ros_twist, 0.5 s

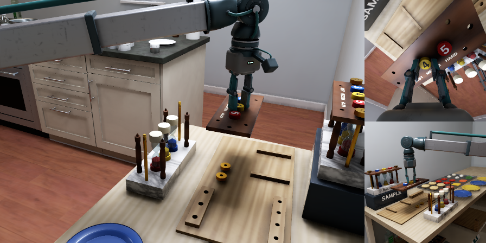R 772 490 202, 0 0 -100, -59 -81 0, 26. Base. Camera 936 -220 488, -37 82 -43, 91 42 1

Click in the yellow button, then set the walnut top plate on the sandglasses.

twist: {linear: {x: -0.166, y: -0.080, z: 0.019}, angular: {x: 0.00, y: -0.01, z: -0.02}}
gripper: {position: 0.023}
cmd_vel: {linear: {x: 0.000, y: 0.000}, angular: {z: 0.000}}
